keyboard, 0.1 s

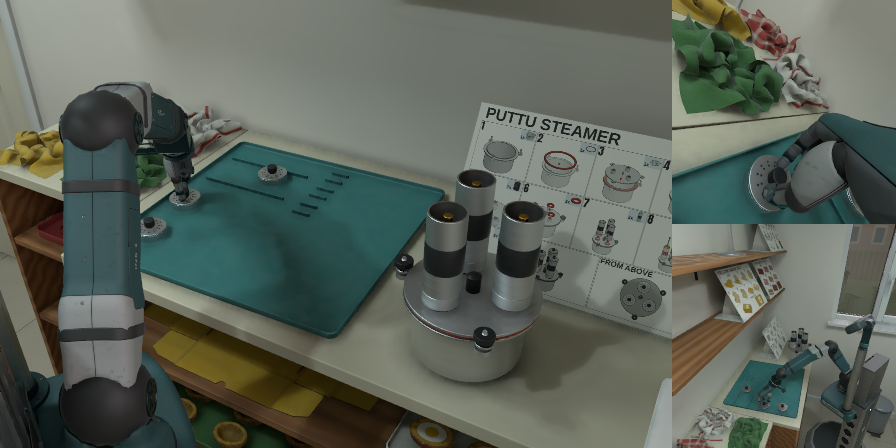R -329 745 1252, 0 100 0, -2 0 100, 11, tips 15 28 125, 15 66 125, 6 44 74. Base. Camera 781, -1 56 83, 100 2 0

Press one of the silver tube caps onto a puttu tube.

> x8 thumb 0 2 0 index 0 -2 0
